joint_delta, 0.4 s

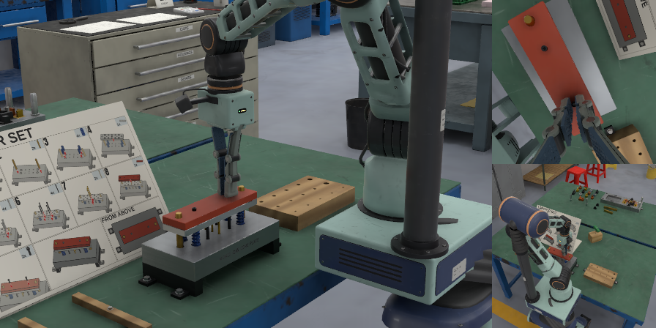R joints -105 37 -99 132 42 63 -97, 318 134 964, 0 0 -100, 98 -20 0, 8. Torso joints 319. Base. Camera -624 1220 1484, 60 -73 -32, -77 -63 -1

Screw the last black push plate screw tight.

R530613468500582583844497 B500500500
